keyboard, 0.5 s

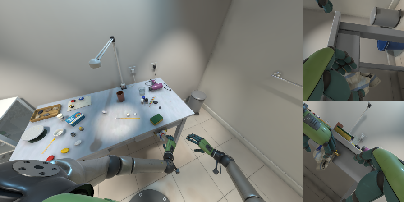R 302 757 331, -50 72 48, -51 -69 50, 96, tips 15 -12 123, 21 106 124, 4 106 125, -13 107 122, -28 104 102. L 123 796 365, -30 66 68, -72 31 -62, 47, tips 15 -15 124, 21 -77 125, 4 -78 125, -13 -78 121, -27 -80 109. Camera 1457, 0 68 73, 100 0 0

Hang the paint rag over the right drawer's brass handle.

L> d1 r55 s67
